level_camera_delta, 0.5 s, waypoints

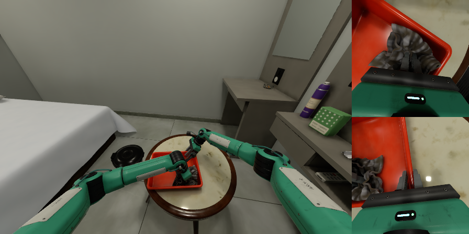R 75 675 587, -57 82 -5, -5 3 100, 17. L 77 687 416, 34 93 14, 39 -1 -92, 9. Base. Head 0 32. Camera 1183, 0 53 85, 100 0 0

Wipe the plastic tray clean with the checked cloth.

R500501501503500500483 L392517488503500493496 B500500500
